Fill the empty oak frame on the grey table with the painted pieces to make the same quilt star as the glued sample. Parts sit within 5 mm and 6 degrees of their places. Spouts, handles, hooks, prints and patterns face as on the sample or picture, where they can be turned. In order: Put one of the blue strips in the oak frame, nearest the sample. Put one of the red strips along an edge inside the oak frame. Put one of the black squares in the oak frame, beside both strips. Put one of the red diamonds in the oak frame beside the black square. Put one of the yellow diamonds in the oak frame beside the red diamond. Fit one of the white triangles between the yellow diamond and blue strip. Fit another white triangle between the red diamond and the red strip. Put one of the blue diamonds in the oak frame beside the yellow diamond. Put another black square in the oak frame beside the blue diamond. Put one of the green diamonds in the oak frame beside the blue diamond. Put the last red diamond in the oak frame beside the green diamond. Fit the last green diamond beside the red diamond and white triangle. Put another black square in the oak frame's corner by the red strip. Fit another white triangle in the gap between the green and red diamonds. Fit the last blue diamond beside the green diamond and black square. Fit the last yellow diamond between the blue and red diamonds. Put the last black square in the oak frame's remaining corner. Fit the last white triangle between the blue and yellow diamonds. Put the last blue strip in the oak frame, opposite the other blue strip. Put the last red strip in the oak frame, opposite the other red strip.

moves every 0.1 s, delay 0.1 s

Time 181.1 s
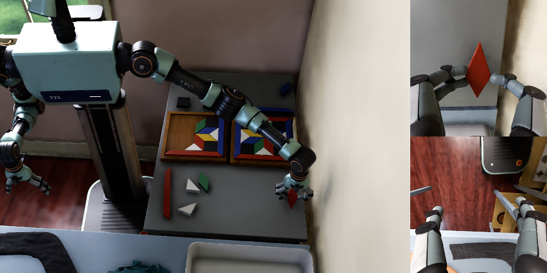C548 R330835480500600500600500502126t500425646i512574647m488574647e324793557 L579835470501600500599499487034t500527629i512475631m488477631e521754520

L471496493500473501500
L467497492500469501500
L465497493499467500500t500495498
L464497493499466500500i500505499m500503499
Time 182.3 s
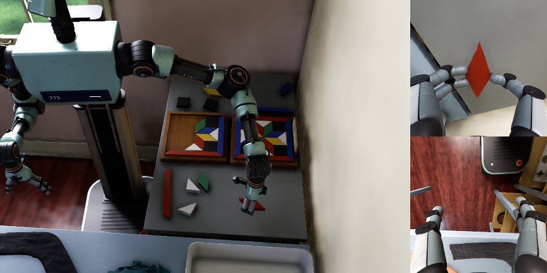C548 R330835480500600500600500502126t500425646i512574647m488574647e325793557 L539833460501600500536499593033t500526629i512475631m488477631e524748533

L465499492500465501500
L465499492500466501500
L464499492500466500500
L464500492500467500500
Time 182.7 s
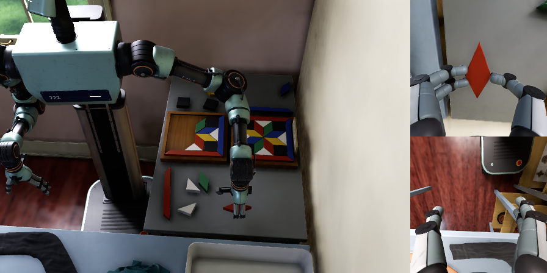C548 R330835480500600500600500502126t500425646i512574647m488574647e325794557 L525833456500600500488500599033t500526629i512475631m488477631e520757533

L465500492500466500500
L465500492500466500500
L464500492500466500500t500495498i500505498
L465500492500467500500i500506498
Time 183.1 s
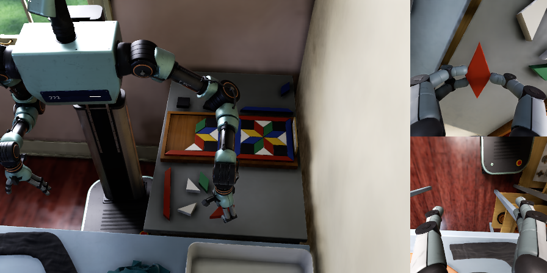C548 R330835480500600500600500502126t500425646i512574647m488574647e325794557 L511833453500600500444500583033t500526629i512475631m488477631e512768531

L469500493500470500500
L474500495500475500500
L480500497500481500500t500496498i500504498m500503499
L488500499500489500500
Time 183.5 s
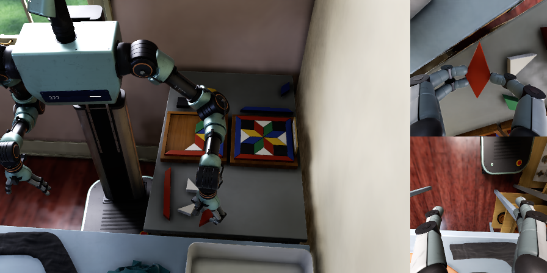C548 R330835480500600500600500502126t500425646i512574647m488574647e325794557 L499834450499600500416499555033t500526629i512475631m488477631e504777529

L494499499500495500500
L498499500t500496499i500504499
hold
hold
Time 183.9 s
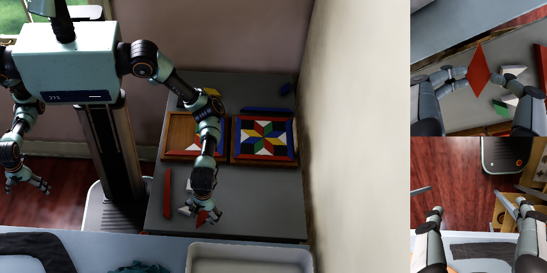C548 R330835480500600500600500502126t500425646i512574647m488574647e325794557 L497834449500600501413499549033t500527629i512475631m488477631e502779528

hold
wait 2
L500500502
hold
hold
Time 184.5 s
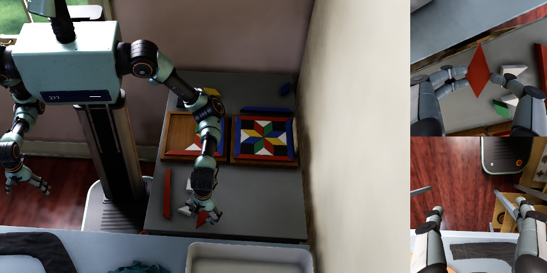C548 R330835480500600500600500502126t500425646i512574647m488574647e325794557 L497834450499600501413499549034t500527630i512475631m488477631e503779529

hold
B499499502
B498496510
B496492521
B493487534
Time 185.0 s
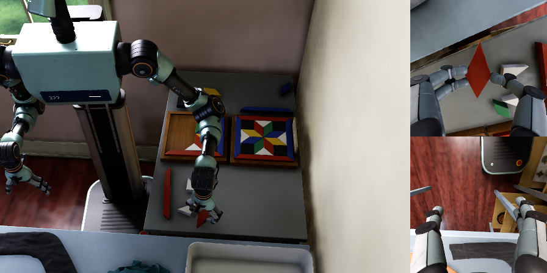C548 R330835479500600500600500504126t500425646i512574647m488574647e323793556 L498835452499600501412499548034t500527630i512475631m488477631e502779532

B490483545
B488478555
L498498501499500499500 B487475563
B486472570
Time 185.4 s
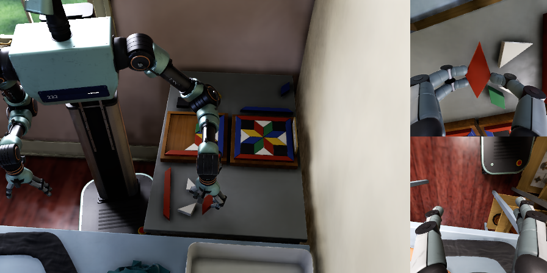C548 R332835476500600500598500517126t500425646i512574647m488574647e314793551 L502834471499600500407499536034t500527630i512475631m488477631e494779553

B486470576
B485469579
B484468582
B484467585
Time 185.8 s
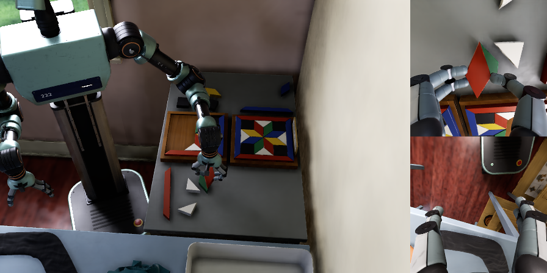C548 R336835470500600500592500538126t500425646i512574647m488574647e302794539 L503834502500600500401500515034t500527630i512475631m488477631e477779582

B484467583
B484468582
B485471575
B487473570
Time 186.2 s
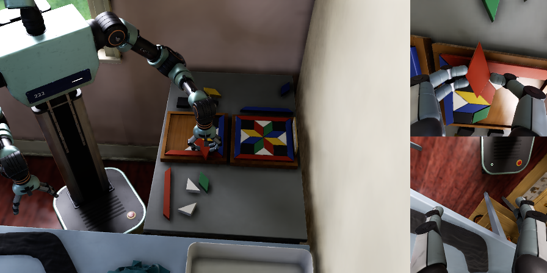C548 R341835466500600500581500559126t500425646i512574647m488574647e293794525 L496834536500600500400500491034t500527630i512475631m488477631e453779607

B488476562
B489479554
L500499500 B491483544
B493488533
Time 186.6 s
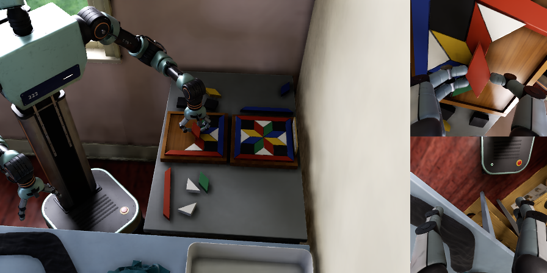C548 R346835463500600500570500572126t500425646i512574647m488574647e288794514 L487834559500600500403500474034t500527630i512475631m488477631e434779620

B496492521
B498496510
hold
hold
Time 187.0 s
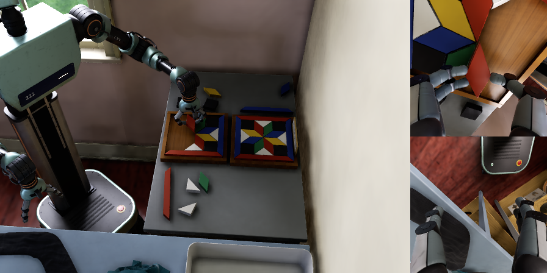C548 R348835463500600500566500575126t500425646i512574647m488574647e288794511 L483834565500600500405500469034t500527630i512475631m488477631e429779623

hold
hold
hold
hold
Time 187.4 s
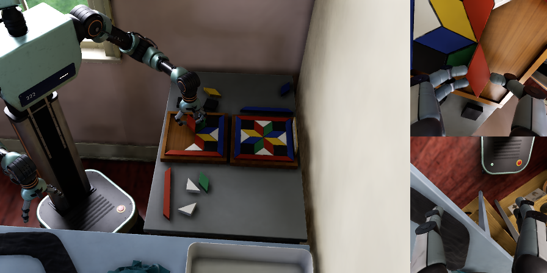C548 R348835463500600500566500575126t500425646i512574647m488574647e288794511 L484834565500600500405500469034t500527630i512475631m488477631e429779623

hold
hold
L498499501
L496499503500499500500
L495499504500498500500
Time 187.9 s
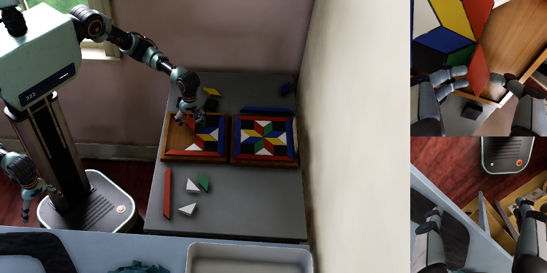C548 R348835463500600500566500575126t500425646i512574647m488574647e288794511 L483834566500600500405500469034t500527630i512475631m488477631e429778624

L496501504500498500500
L498503502
L499504500
L499505500
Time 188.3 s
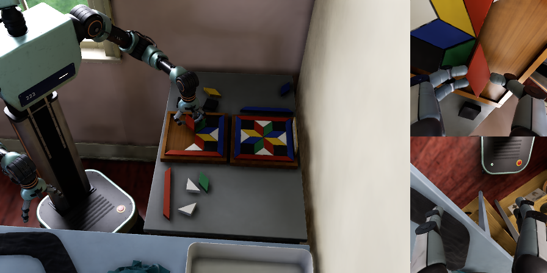C548 R348835463500600500566500575126t500425646i512574647m488574647e288794511 L482836567500600500406500467034t500527630i512475631m488477631e428778625

L499505500
L499505501
L500504500
L502502499
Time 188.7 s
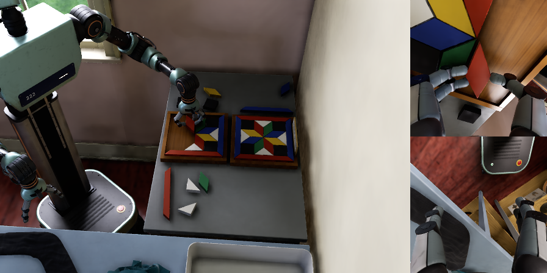C548 R348835463500600500566500575126t500425646i512574647m488574647e288794511 L482838567500600500406500467034t500527630i512475631m488477631e427779624

L504500498
L504499499
hold
hold
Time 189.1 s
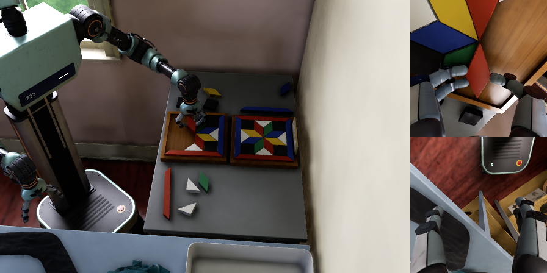C548 R348835463500600500566500575126t500425646i512574647m488574647e288794511 L484839566500600500406500467034t500527630i512475631m488477631e428780622

hold
Lt500498499i500502500m500501500
L499500500t500499500i500501500m500501500
Lt500501500i500499500m500499500
Lt500503500i500497500m500497500
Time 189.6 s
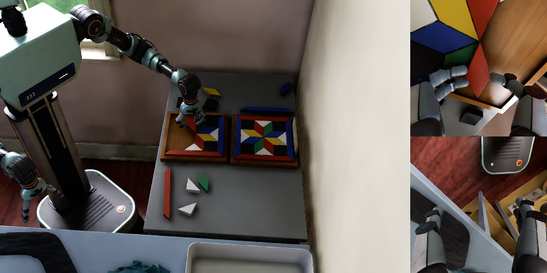C548 R348835463500600500566500575126t500425646i512574647m488574647e288793511 L484839566500600500406500467035t500528630i512474631m488477631e428780622

L499498500t500504500i500496500m500496500
L499497500t500506500i500493500m500492499
L500495496t500504500m500493500
L501493489i500497500m500495500
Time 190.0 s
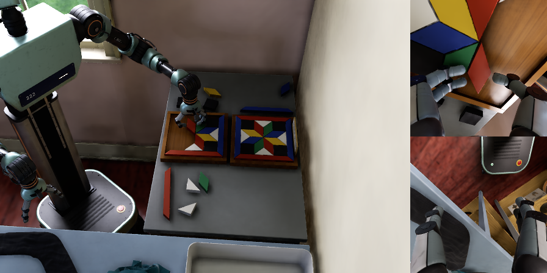C548 R348835463500600500566500575126t500425646i512574647m488574647e288794511 L484838566500600500406500467046t500533630i512469631m488470631e428780622

L504493476m500498500
L506495464500501500500
L508496450500502500500
L509496443500502500500
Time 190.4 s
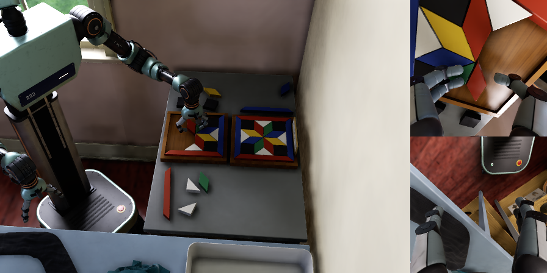C548 R348835463500600500566500575126t500425646i512574647m488574647e288794511 L487836549500600500405499469048t500534630i512468631m488468631e428787605

L510496440500502499500
L510497440500502499500
L510498441500502499500
L510499441500502500500
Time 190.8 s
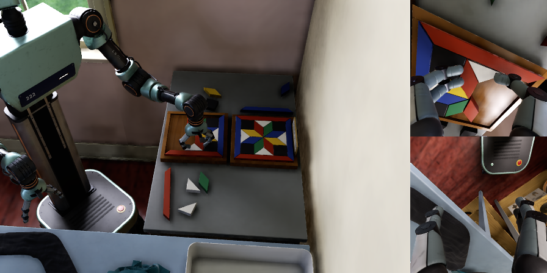C548 R348835463500600500566500575126t500425646i512574647m488574647e288793512 L491836528500600500404500471048t500534630i512468631m488468631e429789577

L511501440500502499500
L511502441500502499500
L509503447500502499500
L508504455
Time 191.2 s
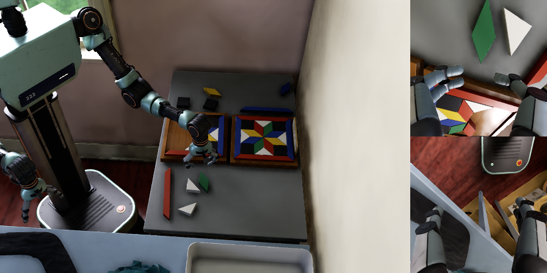C548 R348835463500600500566500575126t500425646i512574647m488574647e288793512 L496837504500600501404500474048t500534630i512468631m488468631e434779554

L505507470
L503507481499501500500
L500505493
L500501498
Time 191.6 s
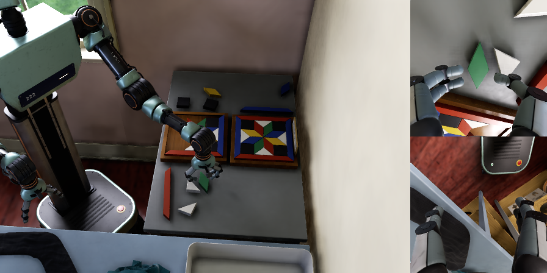C548 R348835463500600500566500575126t500425646i512574647m488574647e287793512 L497839494500600500403500475048t500534630i512468631m488468631e437772546

hold
hold
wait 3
L500499502
hold
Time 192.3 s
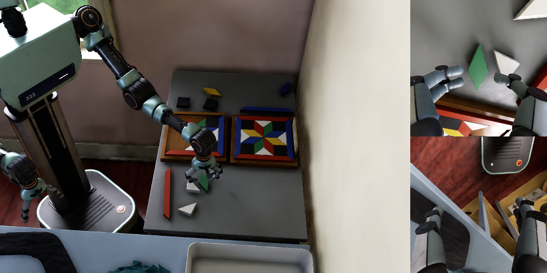C548 R348835463500600500566500575126t500425646i512574647m488574647e287793512 L497839494500600500403500475048t500534630i512468631m488468631e437772546

hold
hold
L499505501t500495500i500505500m500505500
L499511502
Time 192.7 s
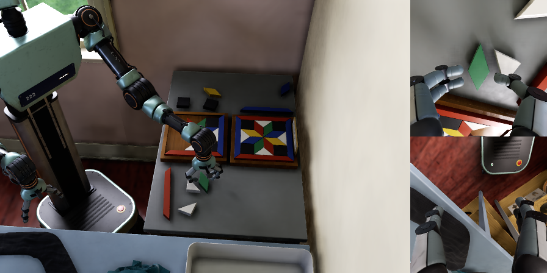C548 R348835463500600500566500575126t500425646i512574647m488574647e287793512 L497840494500600500403500475047t500533630i512469631m488469631e437772546

L500511502i500505500m500505500
L500507501t500494500i500505500m500505500
Li500505500m500505500
Li500505500m500505500
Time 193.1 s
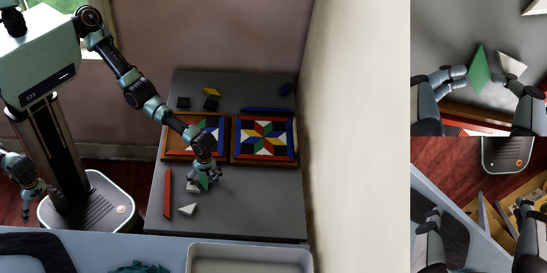C548 R348835463500600500566500575126t500425646i512574647m488574647e287793512 L498844495500600500403500475034t500526630i512475631m488475631e438771546

Lt500502500i500505500m500505500
Lt500501499i500502499m500501499
Lt500498498i500502498m500502498
Lt500496498m500501499
